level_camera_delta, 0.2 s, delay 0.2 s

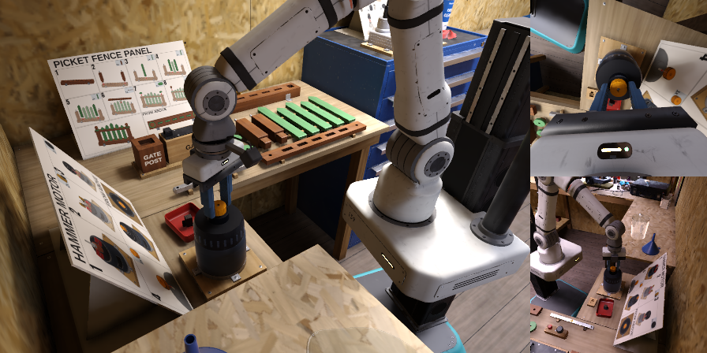R -81 446 525, 0 100 0, -58 0 -82, 36. Camera 614, 1 58 81, 100 -2 0

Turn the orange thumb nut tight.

R499501500500464500464
